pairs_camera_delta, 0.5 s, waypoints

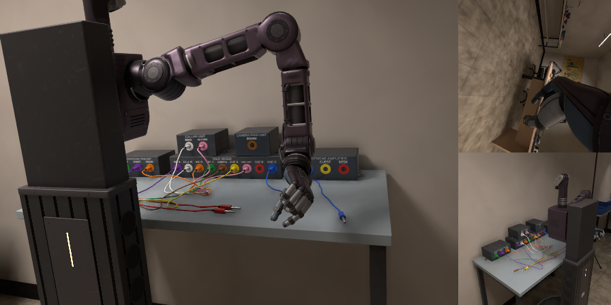R 106 136 775, -64 74 -23, 47 14 -87, 15, tips 12 20 105, 13 59 105, 5 37 62, -8 34 56, -18 33 50. Base. Camera 363, -8 -98 -19

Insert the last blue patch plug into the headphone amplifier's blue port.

position x=+31 y=-10 z=+38 rotation rx=-0.9 ry=-10.6 rz=-2.1 grip=+1 thumb thumb_x=+0 thumb_y=+0 thumb_z=+0 index index_x=+0 index_y=+0 index_z=+0 middle middle_x=+0 middle_y=+0 middle_z=+0 little little_x=+0 little_y=+0 little_z=+0 | base forward=+0 left=+0 turn_left=+0.0
